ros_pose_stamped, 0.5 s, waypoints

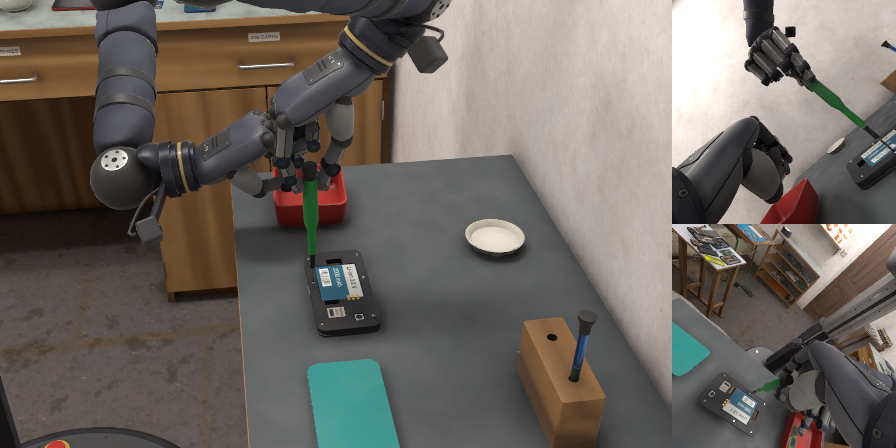R 428 -89 1022, -2 2 -100, -96 -30 1, 1, tips 15 37 124, 16 61 125, 7 45 63, -10 43 56, -22 42 51. L 418 22 961, 83 26 -49, -51 2 -86, 0, tips 21 -44 81, 17 -48 124, 6 -44 74, -10 -40 66, -23 -38 60. Base. Camera 509 -868 1489, -6 83 -56, 100 7 -1
right_pose: {position: {x: 0.4277, y: -0.0892, z: 1.0216}, orientation: {x: -0.805, y: 0.593, z: 0.013, w: 0.001}}
right_gripper: {position: 0.0012}
right_thumb: {thumb_x: 0.0154, thumb_y: 0.0367, thumb_z: 0.1242}
right_index: {index_x: 0.0157, index_y: 0.0612, index_z: 0.1248}
right_middle: {middle_x: 0.0067, middle_y: 0.0447, middle_z: 0.0631}
right_ring: {ring_x: -0.0098, ring_y: 0.0431, ring_z: 0.0561}
right_little: {little_x: -0.0218, little_y: 0.0415, little_z: 0.0509}
left_pose: {position: {x: 0.4183, y: 0.0216, z: 0.9612}, orientation: {x: -0.649, y: 0.570, z: -0.264, w: 0.430}}
left_gripper: {position: 0.0000}
left_thumb: {thumb_x: 0.0211, thumb_y: -0.0440, thumb_z: 0.0806}
left_index: {index_x: 0.0172, index_y: -0.0479, index_z: 0.1244}
left_middle: {middle_x: 0.0061, middle_y: -0.0437, middle_z: 0.0741}
left_ring: {ring_x: -0.0102, ring_y: -0.0404, ring_z: 0.0664}
left_little: {little_x: -0.0226, little_y: -0.0383, little_z: 0.0601}
base: {forward: 0.0000, left: 0.0000, turn_left: 0.000}

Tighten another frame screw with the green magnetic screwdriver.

right_pose: {position: {x: 0.4303, y: -0.0910, z: 1.0184}, orientation: {x: -0.619, y: 0.786, z: 0.011, w: 0.005}}
right_gripper: {position: 0.0000}
right_thumb: {thumb_x: 0.0185, thumb_y: 0.0556, thumb_z: 0.1172}
right_index: {index_x: 0.0185, index_y: 0.0439, index_z: 0.1186}
right_middle: {middle_x: 0.0067, middle_y: 0.0448, middle_z: 0.0631}
right_ring: {ring_x: -0.0100, ring_y: 0.0424, ring_z: 0.0557}
right_little: {little_x: -0.0212, little_y: 0.0408, little_z: 0.0515}
left_pose: {position: {x: 0.4188, y: 0.0214, z: 0.9610}, orientation: {x: -0.649, y: 0.570, z: -0.264, w: 0.430}}
left_thumb: {thumb_x: 0.0211, thumb_y: -0.0439, thumb_z: 0.0806}
left_index: {index_x: 0.0168, index_y: -0.0478, index_z: 0.1250}
left_middle: {middle_x: 0.0059, middle_y: -0.0439, middle_z: 0.0748}
left_ring: {ring_x: -0.0099, ring_y: -0.0403, ring_z: 0.0661}
left_little: {little_x: -0.0226, little_y: -0.0384, little_z: 0.0600}
base: {forward: 0.0002, left: -0.0001, turn_left: 0.000}
